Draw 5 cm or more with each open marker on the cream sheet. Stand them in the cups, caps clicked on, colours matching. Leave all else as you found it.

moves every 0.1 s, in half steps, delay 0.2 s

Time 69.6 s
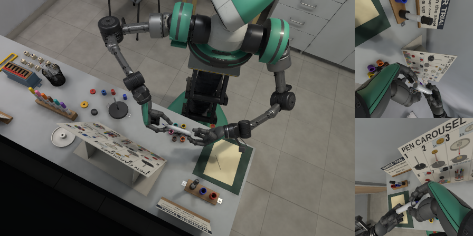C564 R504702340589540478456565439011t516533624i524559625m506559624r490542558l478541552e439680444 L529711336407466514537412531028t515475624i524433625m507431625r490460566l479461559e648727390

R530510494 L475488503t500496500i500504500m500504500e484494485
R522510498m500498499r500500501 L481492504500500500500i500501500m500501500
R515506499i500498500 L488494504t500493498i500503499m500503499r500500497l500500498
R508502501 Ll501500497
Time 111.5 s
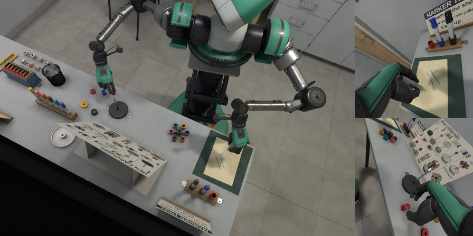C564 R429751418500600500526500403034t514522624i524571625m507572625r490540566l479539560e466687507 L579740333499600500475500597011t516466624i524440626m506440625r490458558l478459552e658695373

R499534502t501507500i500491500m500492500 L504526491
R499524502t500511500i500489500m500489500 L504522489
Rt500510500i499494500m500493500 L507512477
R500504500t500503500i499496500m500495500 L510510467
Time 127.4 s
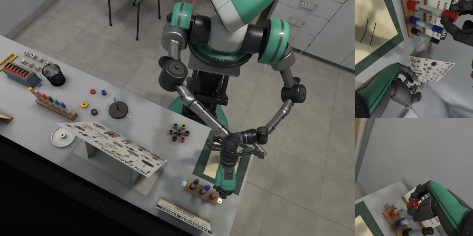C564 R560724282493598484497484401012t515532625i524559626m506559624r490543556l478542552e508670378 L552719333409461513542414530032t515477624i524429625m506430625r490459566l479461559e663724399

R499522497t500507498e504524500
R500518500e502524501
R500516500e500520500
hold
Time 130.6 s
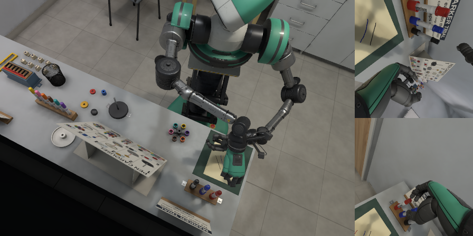C564 R564708293497600492497492400032t515523625i524570626m506570625r490540566l479539559e503667379 L552719333409461513542414530032t515477624i524429625m506430625r490459566l479461559e663724399

done
